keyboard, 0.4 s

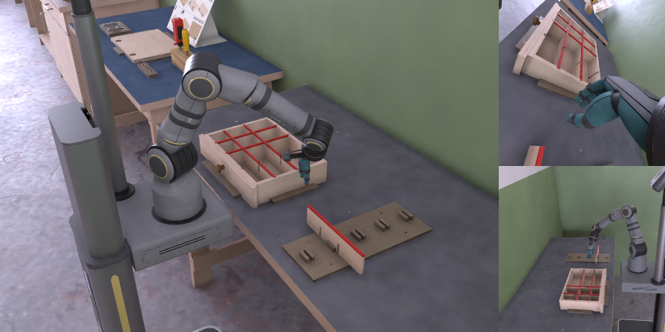R 127 802 1224, 0 100 -1, -4 1 100, 22, tips 13 22 105, 21 56 106, 6 56 106. Base. Camera 1778, -2 53 85, 100 4 0

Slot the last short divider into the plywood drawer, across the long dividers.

> d27 f1 s80 e32
